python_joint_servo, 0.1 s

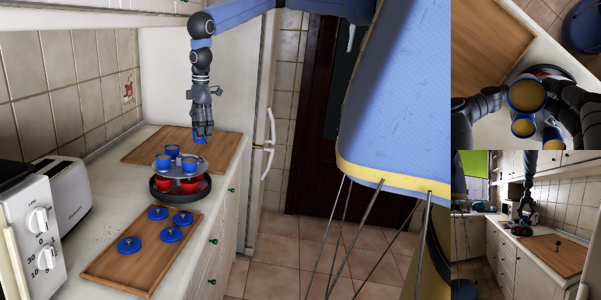R joints 101 43 -114 118 -72 -2 26, 659 -222 1084, 1 0 -100, -73 68 -1, 43, tips 0 -33 176, 15 32 178, -15 32 178. Torso joints 910. Base. Camera 156 759 1462, 35 -86 -38, -92 -39 4
arm.servo_j([1.755, 0.748, -1.989, 2.055, -1.254, -0.030, 0.457])
arm.gripper.move(0.043)
arm.move_thumb(0.000, -0.033, 0.176)
arm.move_index(0.015, 0.032, 0.178)
arm.move_middle(-0.015, 0.032, 0.178)
torso.move(0.910)
base.move(0.000, 0.000, 0.000)

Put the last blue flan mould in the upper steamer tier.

arm.servo_j([1.746, 0.694, -1.970, 2.078, -1.253, -0.026, 0.539])
arm.gripper.move(0.028)
arm.move_thumb(0.000, -0.021, 0.173)
arm.move_index(0.015, 0.023, 0.175)
arm.move_middle(-0.015, 0.023, 0.176)
